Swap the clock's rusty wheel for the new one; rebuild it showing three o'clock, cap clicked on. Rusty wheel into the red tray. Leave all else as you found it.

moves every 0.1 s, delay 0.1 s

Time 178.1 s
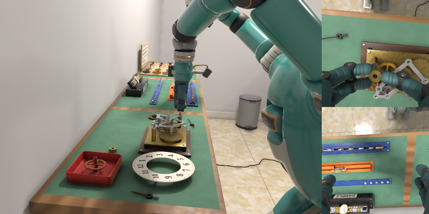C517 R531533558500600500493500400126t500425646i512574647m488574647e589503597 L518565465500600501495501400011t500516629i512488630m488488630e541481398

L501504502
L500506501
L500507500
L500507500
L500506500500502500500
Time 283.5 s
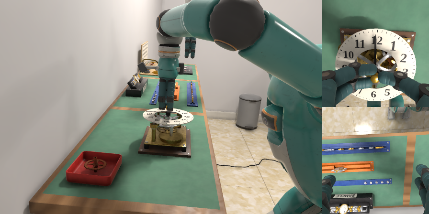C517 R531533558499600500493500400126t500425646i512574647m488574647e589503597 L508561452501600496509504600004t500512629i512494630m488489631e532499384

hold
hold
Lt500499500m500503499
Lt500501500m500501500
Lt500502500i500498500m500498500
Lt500503500i500497500m500497500
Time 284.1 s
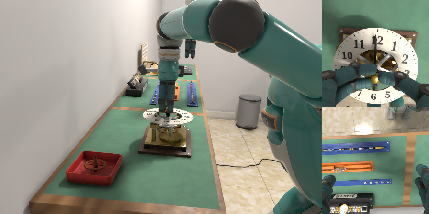C517 R531533558500600500493500400126t500425646i512574647m488574647e589503597 L508562452501600496509504600004t500513629i512494630m488489631e532500384

Lt500504500i500495500m500495500
Lt500506500i500490501m500494500
Lt500504500
Lt500502500m500498499
Li500497500
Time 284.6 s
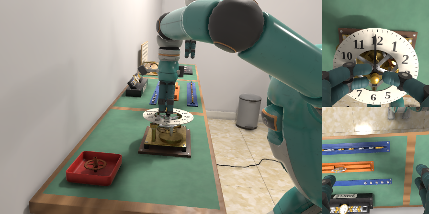C517 R531533558500600500493500400126t500425646i512574647m488574647e589503597 L508562452501600496509504600018t500519629i512485630m488482631e532500384

hold
L500496500
L500490500
L500489497501500501500
L501494491502500501500
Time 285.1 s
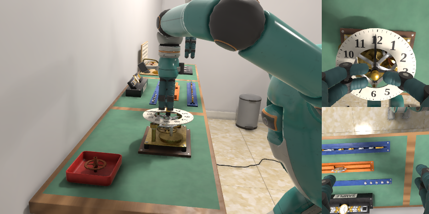C517 R531533558500600500493500400126t500425646i512574647m488574647e589503597 L508560452501600496509504600020t500519629i512482630m488482630e532499384

L502499488502500500500
L502500487502500500500
L501502491502500500500
L500504496
L500506500
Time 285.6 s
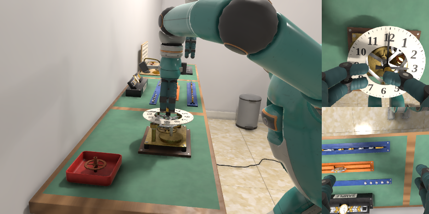C517 R531533558499600500493500400126t500425646i512574647m488574647e589503597 L509559447500600500509500600020t500519629i512482630m488482630e535500377

L500507501
L500508501
L500510500t500501503
L500511500t500502504
L500513500t500504505
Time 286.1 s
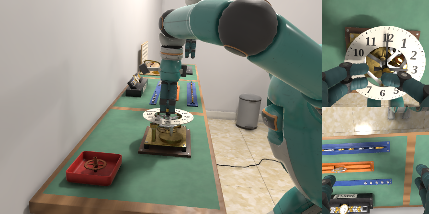C517 R531533558499600500493500400126t500425646i512574647m488574647e589503597 L509561447499600501509499600017t500516625i512482630m488482630e535500377

L500513500t500505506
Lt500507508
L499512498t500508509
Lt500509510
Lt500510511
L499509498t500511511
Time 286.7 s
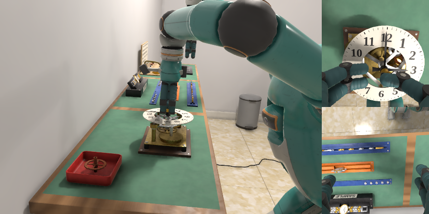C517 R532533558499600500493500400126t500425646i512574647m488574647e589503597 L509561448499600502509498600016t500515625i512482630m488482630e535501377

L499503498t500512512
L500498499t500513511
L500494501t500512509
L500494504t500511507e501493506
L500498508
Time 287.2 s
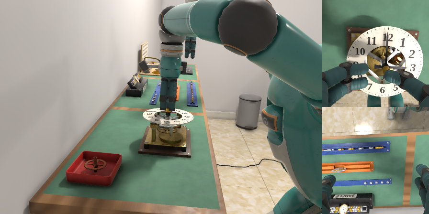C517 R531533558500600500493500400126t500425646i512574647m488574647e589503597 L509558447500600501509499600025t500524635i512482630m488482630e535500377

L501500511t500499498
L501500511t500492493
L501502508t500492493
L500505504t500494495
L500508501
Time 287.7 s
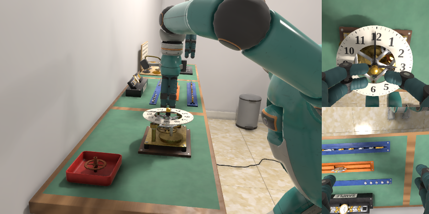C517 R531533558499600500493500400126t500425646i512574647m488574647e589503597 L509559452500600500509500600022t500521631i512482630m488482630e534498382

L500509500
L500507500
hold
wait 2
Lt500496500i500505500m500505500
hold
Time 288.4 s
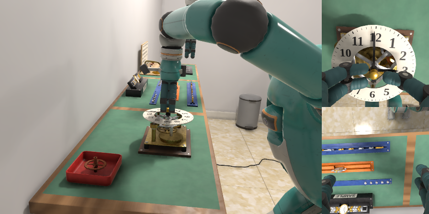C517 R531533558500600500493500400126t500425646i512574647m488574647e589503597 L509562452500600500509500600020t500519629i512482630m488482630e533500382

Li500505500m500505500
Lt500497500i500505500m500505500
Lt500497500i500505500m500505500
Lt500496500i500505500m500505500
Lt500496500i500505500m500505500
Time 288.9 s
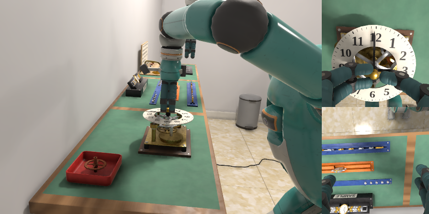C517 R531533558500600500493500400126t500425646i512574647m488574647e589503597 L509562452500600500509500600007t500514629i512490630m488489631e533500382

Lt500496500i500505500m500499500
Lt500500499i500500499m500501499
hold
L500500500i500499499
L500498500t500499499i500501500m500503499
Lt500498500
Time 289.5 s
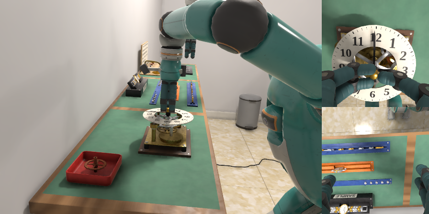C517 R531533558500600500493500400126t500425646i512574647m488574647e589503597 L509562452500600500509500600003t500512629i512492630m488491631e533500382

hold
Li500501500
L500500500
hold
Lt500502502i500497502m500498502
L500499500t500515511i500483511m500486509
L500495500t500531516i500468515m500468515
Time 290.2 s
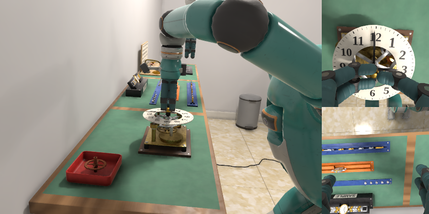C517 R531533558500600500493500400126t500425646i512574647m488574647e589503597 L509561452500600500509500600003t500512631i512492631m488492631e533500382

L500489500t500534512i500464512m500464513
L498480500i500474506m500473507
L496471500m500486502
L493464500t500504500
L490459500i500498500e506484508
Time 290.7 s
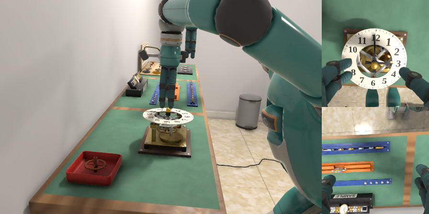C517 R531533558500600500493500400126t500425646i512574647m488574647e589503597 L508550452500600500509500600078t500548645i512454647m488453647e534497383

L490463500
L493476500
L495488500
L497495500
hold
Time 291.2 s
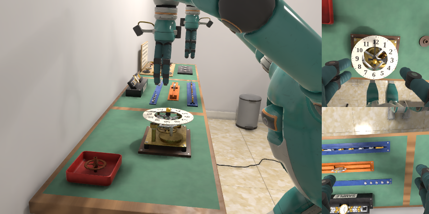C517 R531533558500600500493500400126t500425646i512574647m488574647e589503597 L504536452500600500509500600080t500549646i512453647m488453647e536491386

hold
hold
hold
hold
hold
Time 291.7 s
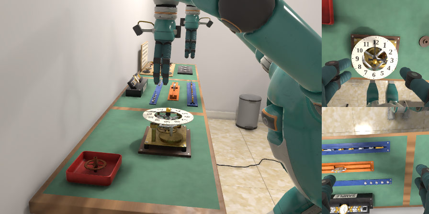C517 R531533558500600500493500400126t500425646i512574647m488574647e589503597 L504536452500600500509500600080t500549646i512453647m488453647e536491387

hold
hold
hold
hold
hold
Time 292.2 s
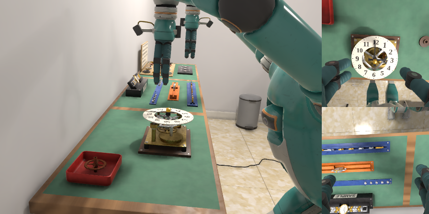C517 R531533558500600500493500400126t500425646i512574647m488574647e589503597 L504536452500600500509500600080t500549646i512453647m488453647e536491387

done
